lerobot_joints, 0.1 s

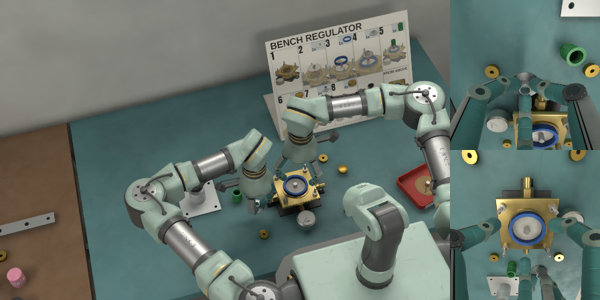R joints 98 15 -96 95 -115 103 77, 484 -13 110, 0 0 -100, -87 50 0, 69, tips 0 -43 146, 37 21 147, -37 21 146. L joints 88 32 -90 112 -127 109 75, 449 118 70, 0 0 -100, 87 50 0, 14, tips 0 15 146, 13 -7 146, -14 -8 147. Torso joints 296. Base. Camera -473 340 1523, 61 -10 -79, -25 -96 -7
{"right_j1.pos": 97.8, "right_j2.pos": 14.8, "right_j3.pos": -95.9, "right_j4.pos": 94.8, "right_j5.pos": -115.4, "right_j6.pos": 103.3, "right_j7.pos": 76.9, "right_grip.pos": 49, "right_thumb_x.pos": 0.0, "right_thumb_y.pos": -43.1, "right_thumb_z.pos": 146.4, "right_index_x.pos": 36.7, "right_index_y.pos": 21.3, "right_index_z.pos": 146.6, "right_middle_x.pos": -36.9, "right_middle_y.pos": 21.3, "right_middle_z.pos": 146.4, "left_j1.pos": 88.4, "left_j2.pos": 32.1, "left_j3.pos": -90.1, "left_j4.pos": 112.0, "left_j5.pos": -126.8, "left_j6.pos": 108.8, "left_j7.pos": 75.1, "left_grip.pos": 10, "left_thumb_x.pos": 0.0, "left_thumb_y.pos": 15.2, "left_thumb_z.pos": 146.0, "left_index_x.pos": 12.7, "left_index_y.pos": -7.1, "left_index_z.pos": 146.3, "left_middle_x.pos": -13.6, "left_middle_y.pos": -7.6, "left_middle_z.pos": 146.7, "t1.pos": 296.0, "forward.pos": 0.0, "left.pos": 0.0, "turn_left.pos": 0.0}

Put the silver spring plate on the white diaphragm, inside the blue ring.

{"right_j1.pos": 99.0, "right_j2.pos": 21.9, "right_j3.pos": -97.1, "right_j4.pos": 96.3, "right_j5.pos": -114.5, "right_j6.pos": 103.1, "right_j7.pos": 71.1, "right_grip.pos": 43, "right_thumb_x.pos": 0.0, "right_thumb_y.pos": -40.2, "right_thumb_z.pos": 145.9, "right_index_x.pos": 33.5, "right_index_y.pos": 19.3, "right_index_z.pos": 146.1, "right_middle_x.pos": -33.7, "right_middle_y.pos": 19.4, "right_middle_z.pos": 145.9, "left_j1.pos": 93.0, "left_j2.pos": 23.1, "left_j3.pos": -88.2, "left_j4.pos": 104.6, "left_j5.pos": -123.5, "left_j6.pos": 112.5, "left_j7.pos": 74.9, "left_grip.pos": 0, "left_thumb_x.pos": 0.0, "left_thumb_y.pos": 12.2, "left_thumb_z.pos": 145.1, "left_index_x.pos": 8.8, "left_index_y.pos": -4.8, "left_index_z.pos": 144.2, "left_middle_x.pos": -9.2, "left_middle_y.pos": -5.4, "left_middle_z.pos": 144.0, "t1.pos": 295.9, "forward.pos": -0.1, "left.pos": 0.0, "turn_left.pos": 0.0}
